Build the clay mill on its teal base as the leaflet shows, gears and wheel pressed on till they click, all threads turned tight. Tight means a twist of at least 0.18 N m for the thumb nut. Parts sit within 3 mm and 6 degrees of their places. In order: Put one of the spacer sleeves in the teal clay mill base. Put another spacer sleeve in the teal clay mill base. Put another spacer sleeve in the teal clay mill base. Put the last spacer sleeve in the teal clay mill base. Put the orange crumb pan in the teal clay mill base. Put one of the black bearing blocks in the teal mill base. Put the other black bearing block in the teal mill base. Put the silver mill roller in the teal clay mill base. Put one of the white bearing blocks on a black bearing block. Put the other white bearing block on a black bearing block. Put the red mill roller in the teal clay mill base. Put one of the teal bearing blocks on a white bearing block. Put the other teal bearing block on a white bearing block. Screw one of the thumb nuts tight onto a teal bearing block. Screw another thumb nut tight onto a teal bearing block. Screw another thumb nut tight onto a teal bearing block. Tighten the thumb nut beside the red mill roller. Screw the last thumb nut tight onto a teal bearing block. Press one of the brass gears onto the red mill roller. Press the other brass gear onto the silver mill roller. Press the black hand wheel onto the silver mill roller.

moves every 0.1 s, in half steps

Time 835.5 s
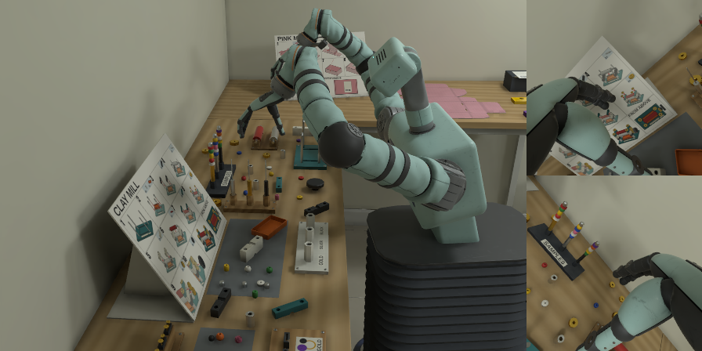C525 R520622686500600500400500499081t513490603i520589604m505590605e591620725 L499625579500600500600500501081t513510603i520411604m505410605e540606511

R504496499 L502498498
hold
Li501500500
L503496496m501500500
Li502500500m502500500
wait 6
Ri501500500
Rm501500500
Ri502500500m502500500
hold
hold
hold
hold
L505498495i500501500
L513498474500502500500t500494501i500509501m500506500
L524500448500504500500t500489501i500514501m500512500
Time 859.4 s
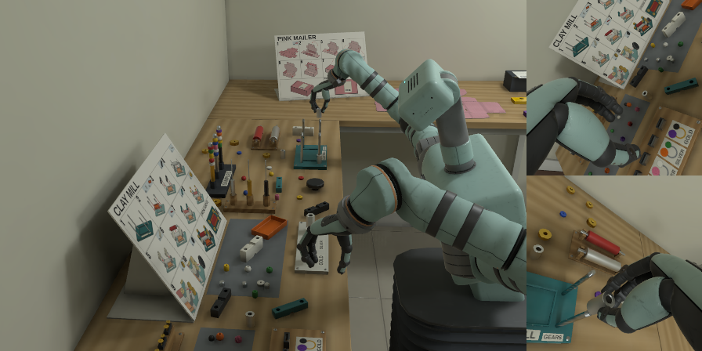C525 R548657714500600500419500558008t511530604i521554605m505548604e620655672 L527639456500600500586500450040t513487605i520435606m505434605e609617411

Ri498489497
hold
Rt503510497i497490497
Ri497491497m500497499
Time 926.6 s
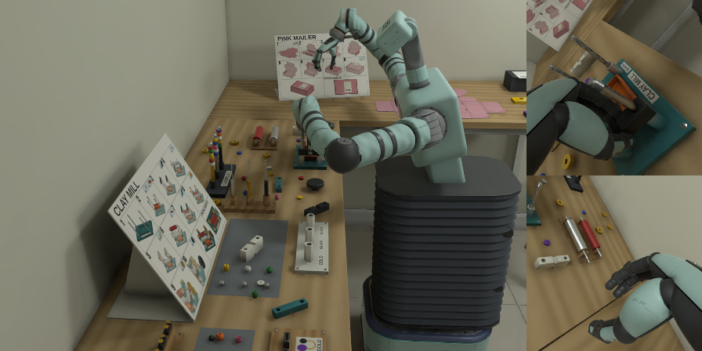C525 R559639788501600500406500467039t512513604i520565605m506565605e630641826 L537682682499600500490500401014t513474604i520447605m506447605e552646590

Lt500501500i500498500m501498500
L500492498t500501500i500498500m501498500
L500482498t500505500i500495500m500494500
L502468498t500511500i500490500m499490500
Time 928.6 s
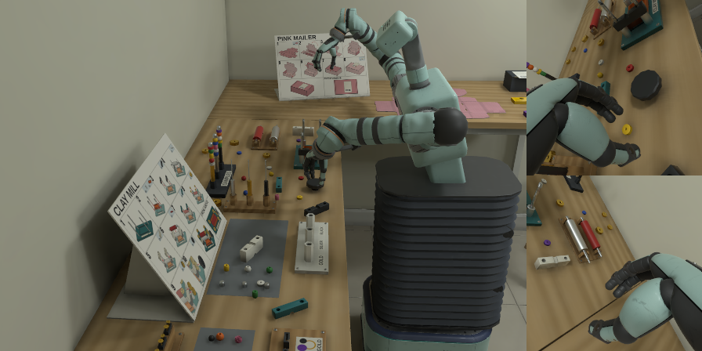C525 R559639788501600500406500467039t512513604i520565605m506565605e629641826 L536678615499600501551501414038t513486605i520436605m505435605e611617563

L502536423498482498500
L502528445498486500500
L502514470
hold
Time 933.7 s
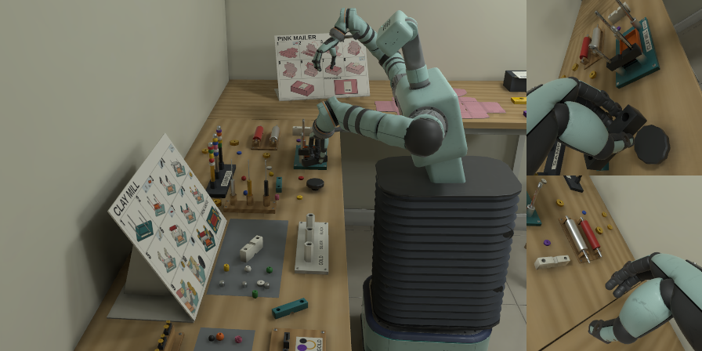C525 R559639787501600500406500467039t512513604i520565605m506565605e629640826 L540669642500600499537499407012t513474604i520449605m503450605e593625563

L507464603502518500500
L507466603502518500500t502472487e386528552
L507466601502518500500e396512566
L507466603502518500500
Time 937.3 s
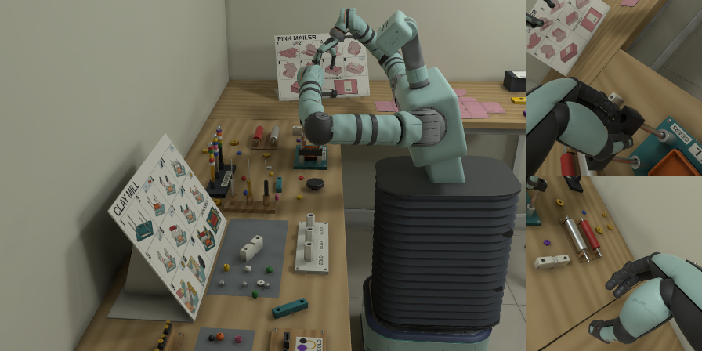C525 R559639788501600500406500467039t512513604i520565605m506565605e630640826 L544666715499600501484501401012t512473604i518449605m503449605e540639621

hold
hold
hold
Lt501472488i499514495m501515492
hold
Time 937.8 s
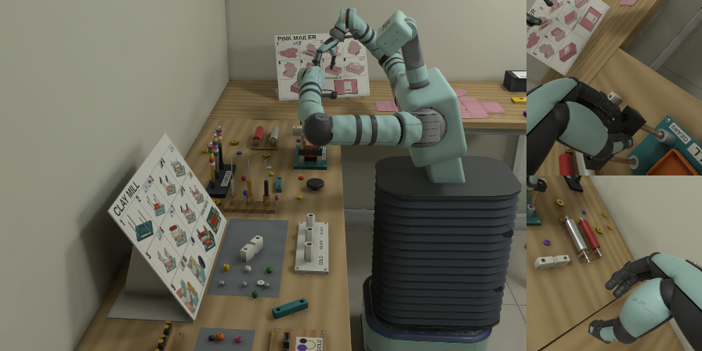C525 R559639788501600500406500467039t512513604i520565605m506565605e630640826 L544667715499600501484501401012t511473604i518449605m503449605e540640621

L502496498
hold
hold
L502518498
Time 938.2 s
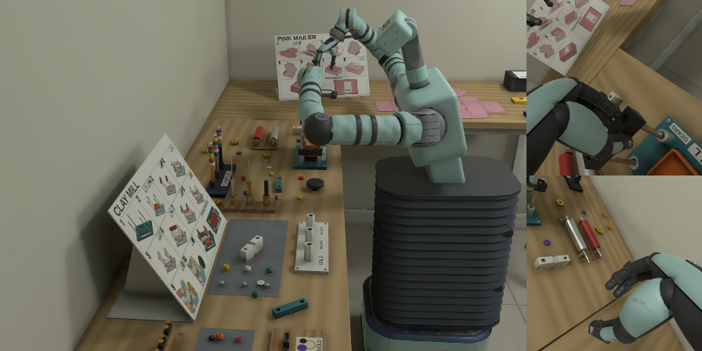C525 R559639788501600500406500467039t512513604i520565605m506565605e630640826 L544667715499600501484501401012t511474604i518449605m503450605e540639621

L502540498
L503556496
L503560496
L504544499
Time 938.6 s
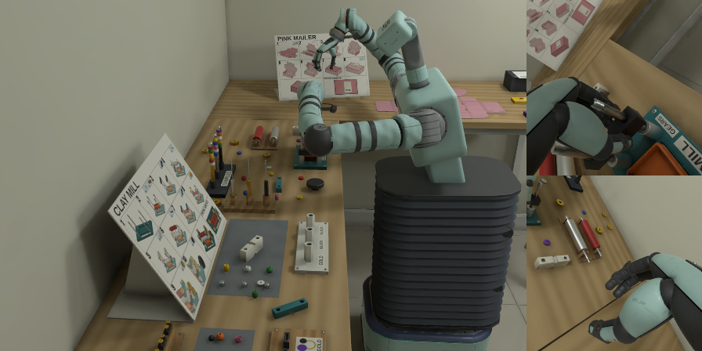C525 R559639788501600499406500467039t512513604i520565605m506565605e630640826 L544680715499600501484501401012t511474604i518449605m503450605e540647620

L502524498
L503510496
hold
hold
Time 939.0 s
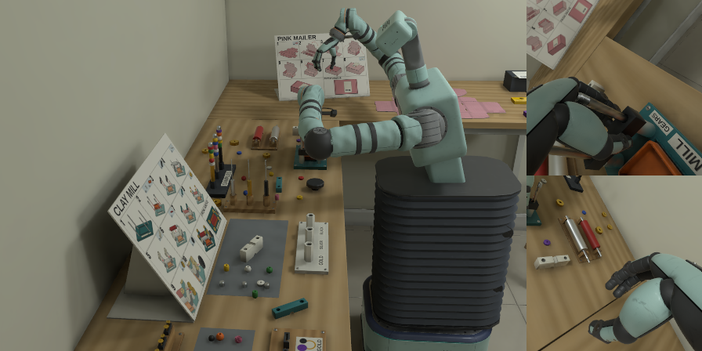C525 R559639788501600500406500467039t512513604i520565605m506565605e630640826 L544682715499600501484501401012t511474604i518449605m503450605e540650620

hold
L500494498t501478491i500510496m501513494
L498494498502500500500t500492498i500504499m501504498
L500494498t500501500i500499500m500499500
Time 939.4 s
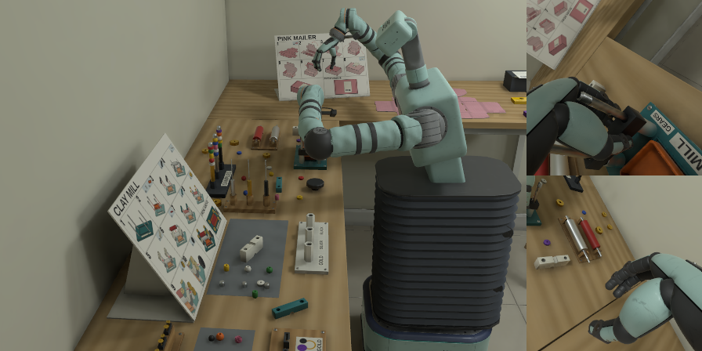C525 R559639788501600500406500467039t512513604i520565605m506565605e630640826 L544682715499600501484501401014t511475604i519448605m503449606e540650619

Lt500501500i499499500
L502494498t500502500i499498500m499499500
L502492498t500502500i500498500m499498500
L500482498t500505500i500495500m500494500
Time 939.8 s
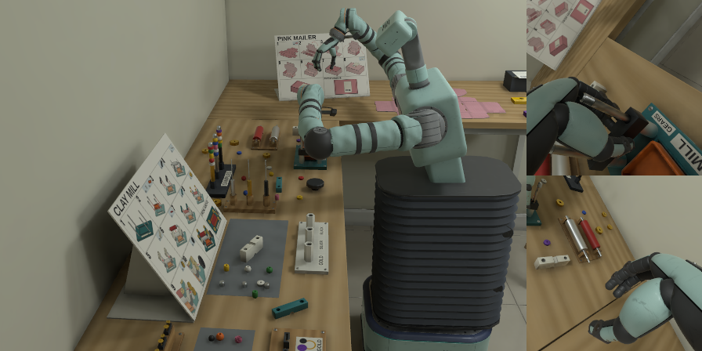C525 R559639788501600500406500467039t512513604i520565605m506565605e630640826 L544681715499600501484501401019t511477605i518446605m502446606e540649620

L501468496500498500500t501510500i501489500m501489500
L503442494500488500500t501510500i501490500m502489500
L503416493500480500500t501506500
L503404484500476500500i501497500
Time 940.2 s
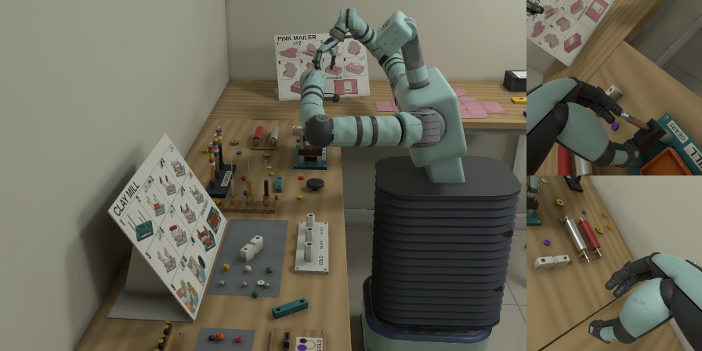C525 R559639788501600500406500467039t512513604i520565605m506565605e630640826 L544667714499600501494501400039t512487605i519435605m504435606e540640619

L501402474500474500500m501499500
L500408455500472500500
L500420437500472500500
L499436418500474500500
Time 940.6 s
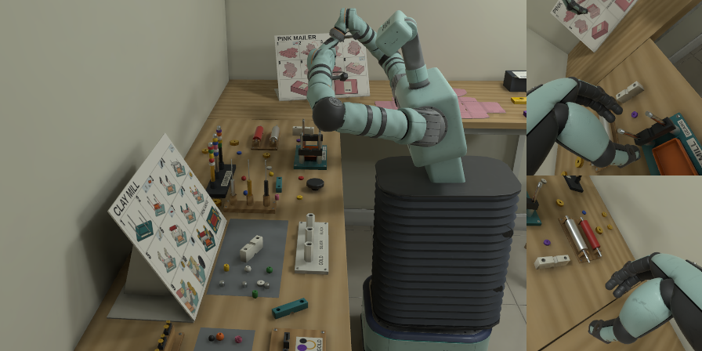C525 R559639788501600499406500467039t512513604i520565605m506565605e630640826 L544648703498600501515501401040t512487605i520434605m505435606e545625610

L499450406500474498500
L500464402498472498500
L499474398498472500500
L499480396498474500500
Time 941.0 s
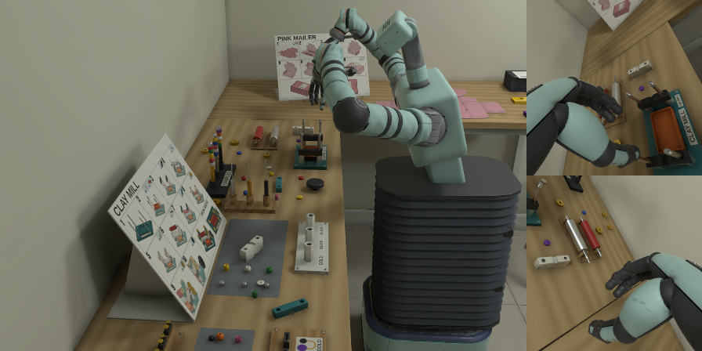C525 R559639788501600499406500467039t512513604i520565605m506565605e630641826 L543641681499600501535502407040t512487605i520434605m505435606e557619591

L499484396498474498500
L497488396498472498500
L498492394498472500500
L498494394498474500500
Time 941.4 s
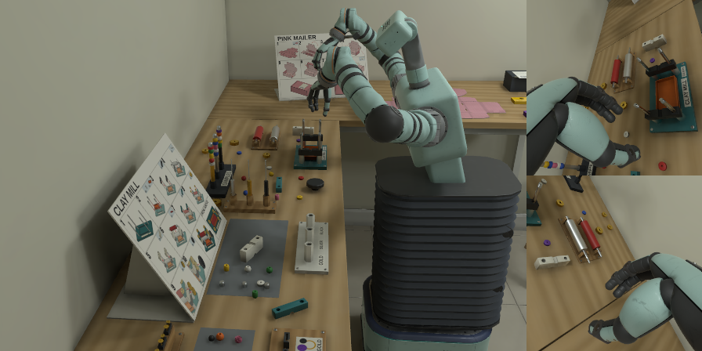C525 R559639788501600499406500467039t512513604i520565605m506565605e630641826 L542639659499600501554501416040t512487605i520434605m505435606e575619574

L498494394498474500500
L497496396498472500500
L499498396498472498500
L499498396498474498500
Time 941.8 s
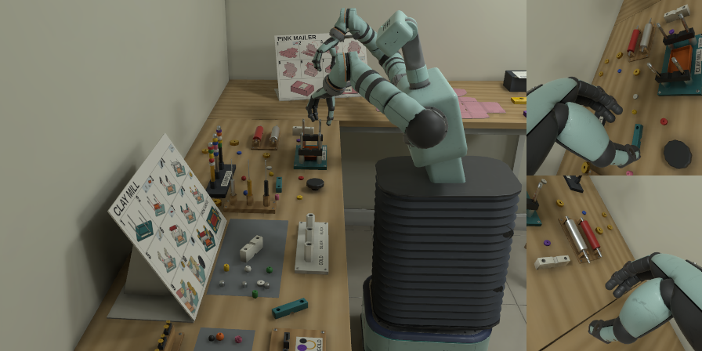C525 R559639788501600499406500467039t512513604i520565605m506565605e630641826 L542639636500600501570501429040t512487605i520434605m505435606e597619564

L497498396498474500500
L497498396498472500500e579502492
L499498398498472500500e565504498
L498500414498478500500
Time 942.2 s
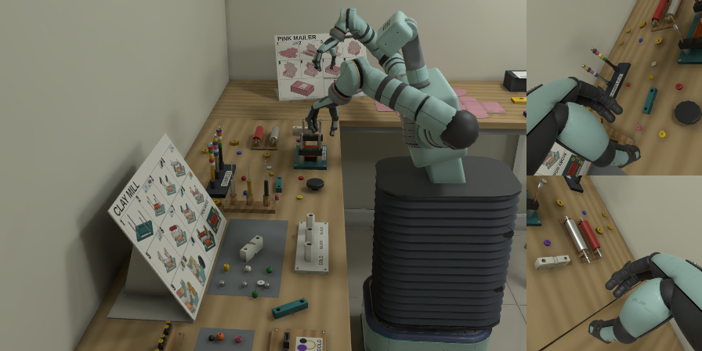C525 R559639788501600500406500467039t512513604i520565605m506565605e629641826 L541639614500600501583501444040t512487605i520434605m505435606e616619562

L500500437498484500500
L500500467
L500498490
hold
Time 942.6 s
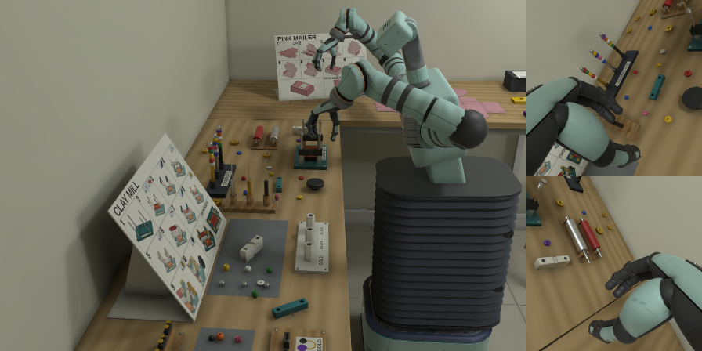C525 R559639788501600500406500467039t512513604i520565605m506565605e629641826 L540639608500600500586500449040t512487605i520434605m505435606e621619562

L502498500
hold
Re489512502 L502498500500498500500
Re477520502
Re473522501
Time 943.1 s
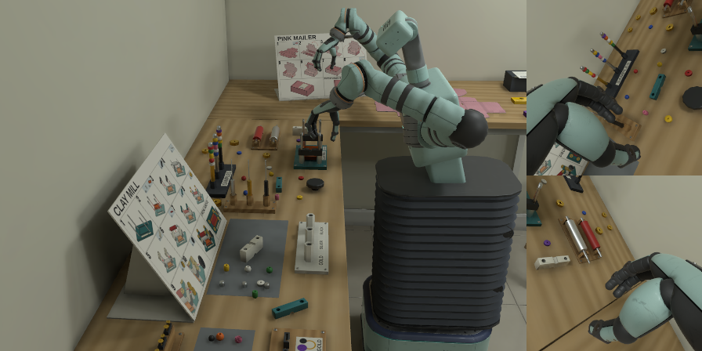C525 R559639787500600500406500467039t512513604i520565605m506565605e627643826 L540639608500600500586500449040t512487605i520434605m505435606e621619562

Re471524501
Re474522499 L502496498
hold
hold
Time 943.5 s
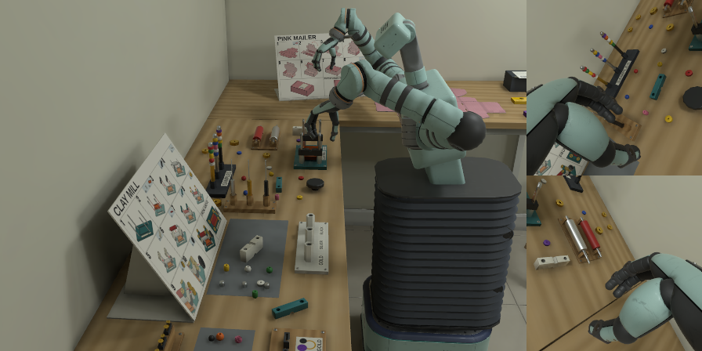C525 R558639788501600500406500467039t512513604i520565605m506565605e622647826 L540639608500600500586500449040t512487605i520434605m505435606e620620563

hold
hold
hold
R483512485500504500500t500495500i500505500m500505500
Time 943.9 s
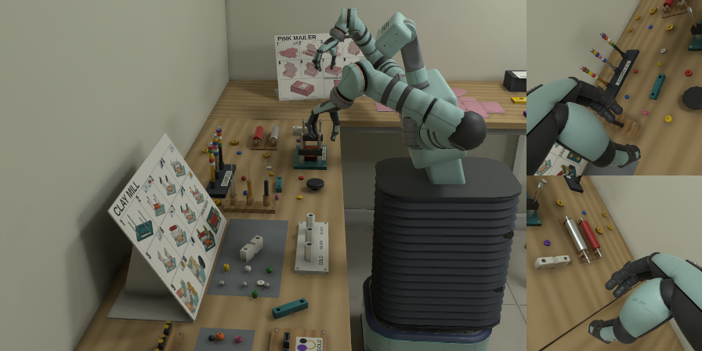C525 R559639787501600500406500467039t512513604i520565605m506565605e622647826 L540639608500600500586500449040t512487605i520434605m505435606e620620563

R465526469500510500500
R451538456500512500500e474486495 Le496500497
R443546445500514502500i500502500e468476496
R440548440500516502500e467466494
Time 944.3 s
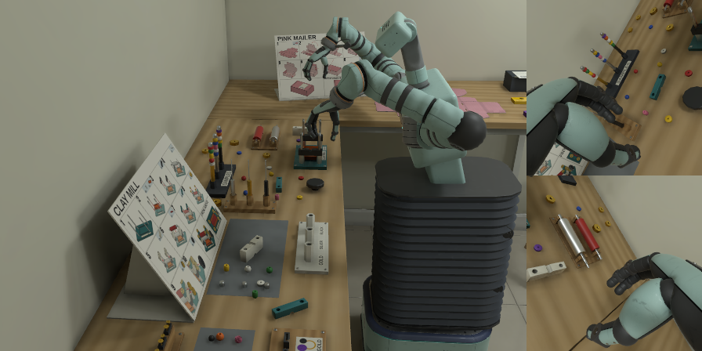C525 R548647779501600500403501475048t512509604i520570605m506570605e618642825 L540639608500600500586500449040t512487605i520434605m505435606e620620562

R440548442500516502500e447476490
R440548442500516502500e420508483
R436550439497516504500e403536476
R436548439499516504500e402544469
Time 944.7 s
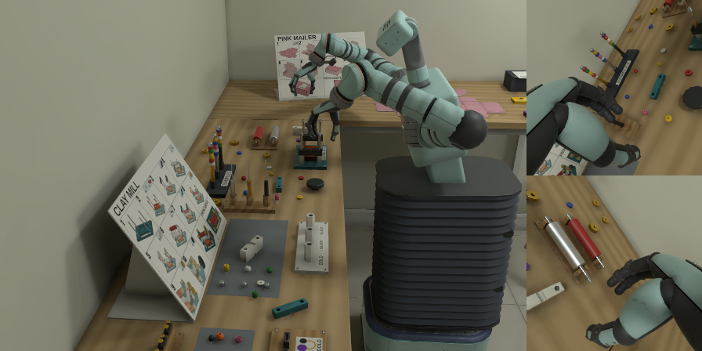C525 R534659766501600500401501488049t512509604i520570605m506570605e603642821 L540639608500600500586500449040t512487605i520434605m505435606e621619562

R438548440500516502500e402546459
R438546438500516502500
R438546438500516502500
R440546440500516502500
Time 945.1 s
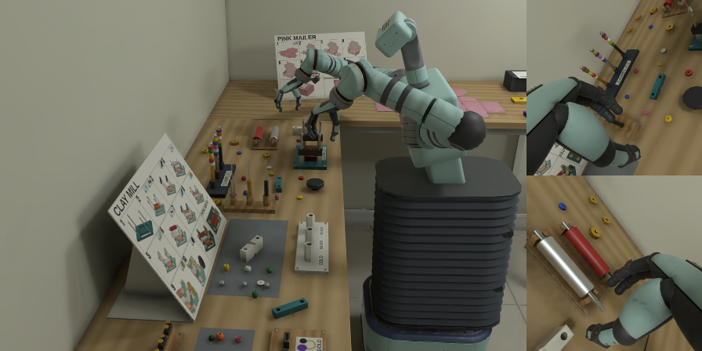C525 R520670753501600500400501500049t512509604i520570605m506570605e583650812 L540639608500600500586500449040t512487605i520434605m505435606e621620562

R442548442500516502500
R452542452499512504500
R467532467499510504500
R485516483
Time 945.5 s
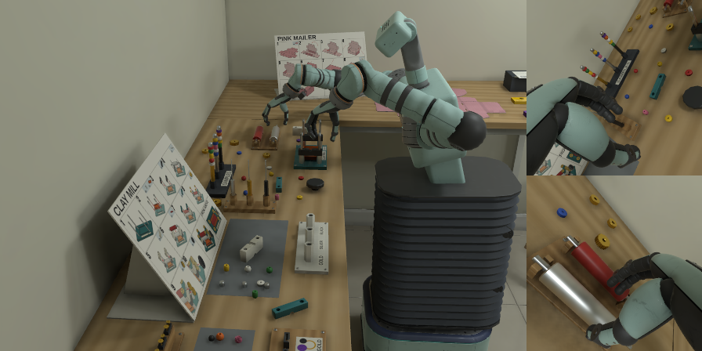C525 R509679743500600500400500510049t512509604i520570605m506570605e572657802 L540639608500600500586500449040t512487605i520434605m505435606e621620562

hold
R502498500
hold
hold
hold
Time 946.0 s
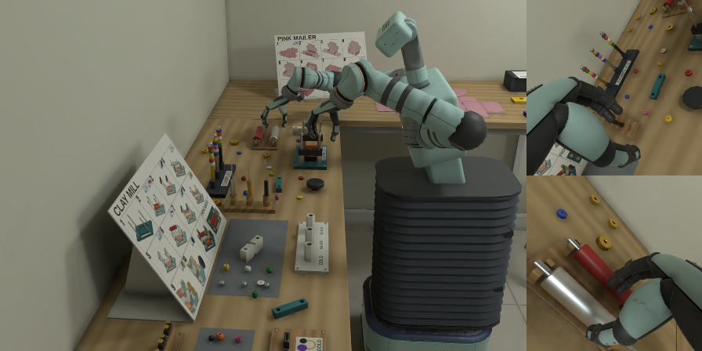C525 R509680742500600500401500510049t512509604i520570605m506570605e571657801 L540639608500600500586500449040t512487605i520434605m505435606e621620562

R502496502
hold
hold
R502498502
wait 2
R502516490t500505500i500495500m500495500
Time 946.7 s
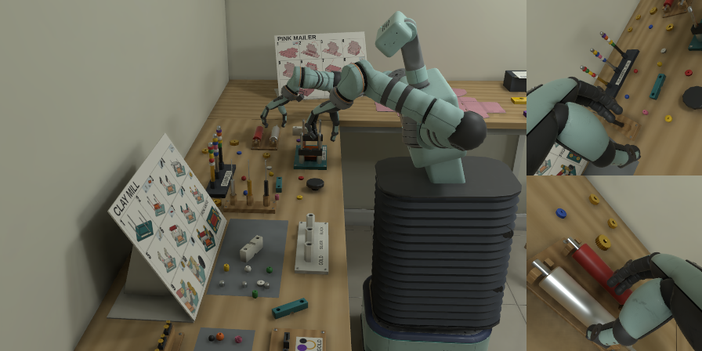C525 R508680742500600500401500510049t512509604i520570605m506570605e571657801 L540639608500600500586500449040t512487605i520434605m505435606e621620562

R502534480
R501534484t501503500i500499500m500499500
R501524496t501509500i499497500m500497500e500524492
R504512501500500500500t500502500i500499500m500499500e501518494
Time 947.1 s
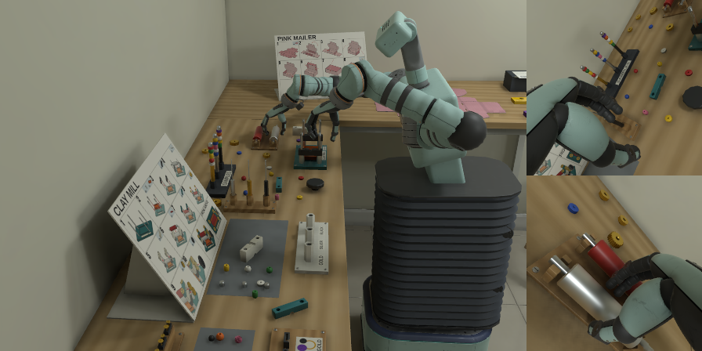C525 R508687739500600500401500510040t513514604i520567605m506566605e571662799 L540639608500600500586500449040t512487605i520434605m505435606e621620562

R504502503t500508499i499494499m500495499
Rt500497500i500499500m500500501
Ri500501500
Rt500500501i500499501m500498501
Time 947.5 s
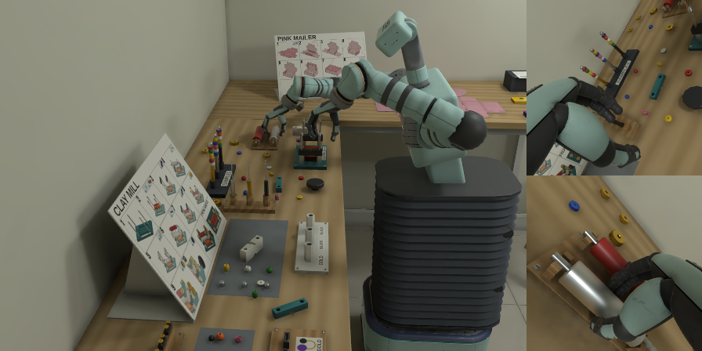C525 R508688740500600500401500510036t513516604i520564605m506565606e571663799 L540639608500600500586500449040t512487605i520434605m505435606e621620562

Rt500508500i500492500m500492499
Rt500511500i500488500m500488499
Rt500507499i500497500m500496499
Rt501516495i499494498m499493497
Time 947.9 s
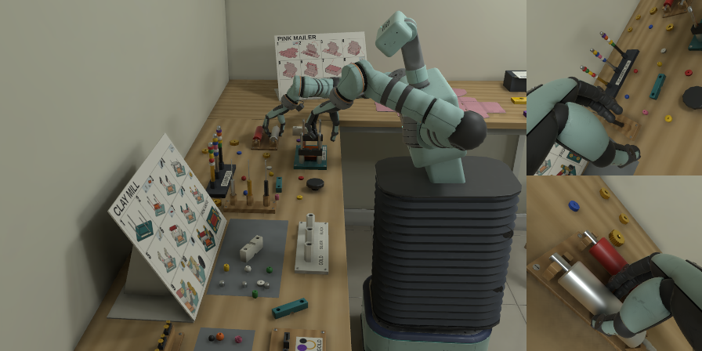C525 R508688740500600500401500510026t513520605i520558606m506558606e571663799 L540639608500600500586500449040t512487605i520434605m505435606e621620562

Rt503527490i498489496m499489495
Rt503528489i499487496m499487495
Rt503528489i499485495m499485494
hold
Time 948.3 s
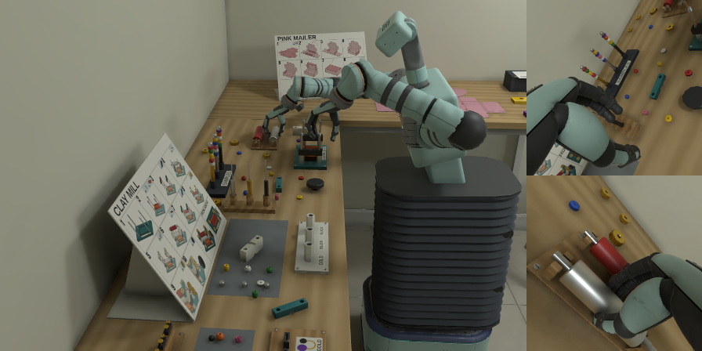C525 R508688740500600500401500510024t513522604i520559605m505559605e571663799 L540639608500600500586500449040t512487605i520434605m505435606e621620562

hold
Ri498486496
R502494500
R502482500
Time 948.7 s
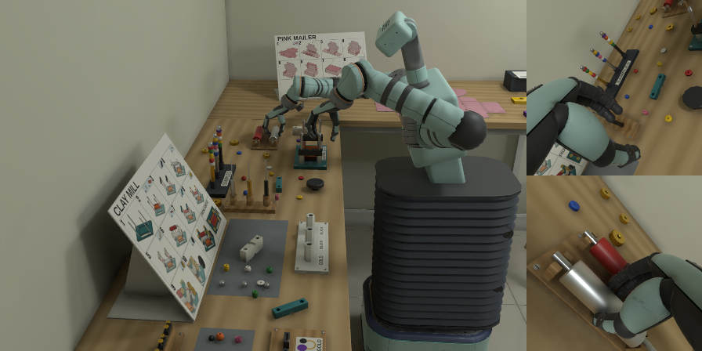C525 R508688740500600500401500510024t513522604i520558605m505558605e571663799 L540639608500600500586500449040t512487605i520434605m505435606e621620562

R505466497
R517444483
R529422465
R540416450
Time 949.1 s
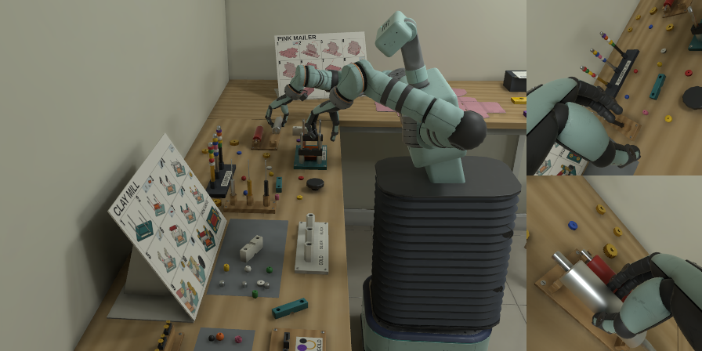C525 R512675734500600500401500510024t513522604i520558605m505558605e568655797 L540639608500600500586500449040t512487605i520434605m505435606e621620562

R548418440
R553424435
R554430431
R556436427
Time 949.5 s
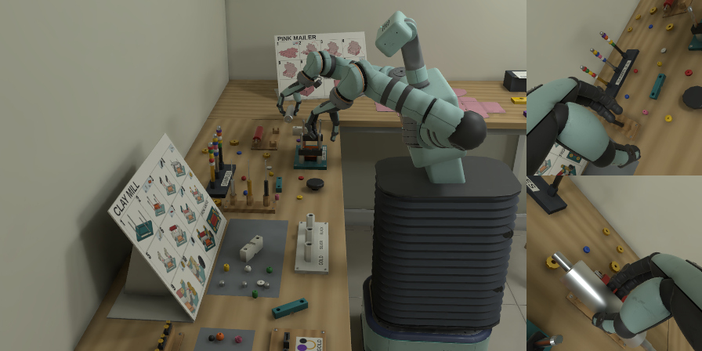C525 R523660720500600500401500510024t513522604i520558605m505558605e562638790 L540639608500600500586500449040t512487605i520434605m505435606e621620562

R561448424e480428443
R564472420e480444435
R563502424
R548542442
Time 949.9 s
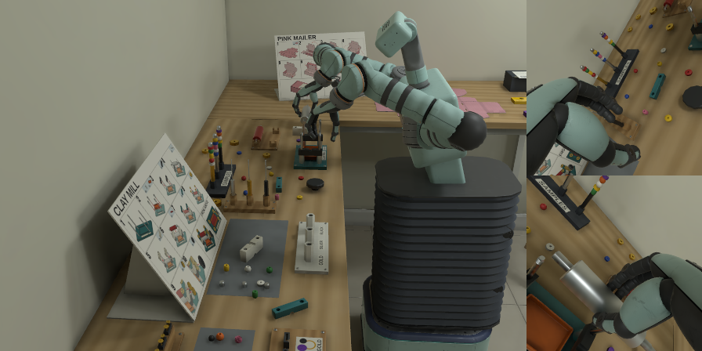C525 R536658703500600500401499510024t513522604i520558605m505558605e558624776 L540639607500600500586500449040t512487605i520434605m505435606e621620562

R531574463t502528489
R517576483e481554480
R509560496e486556489
R506530501e494532499
